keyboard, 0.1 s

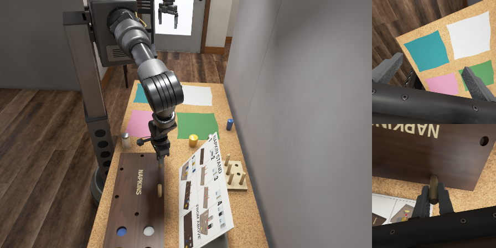R -70 841 717, 0 100 0, -45 0 89, 15. L -86 487 1546, 0 100 0, 84 0 -54, 110. Base. Camera 934, 4 65 76, 100 -6 0

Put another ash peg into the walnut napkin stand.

R> f2 x15
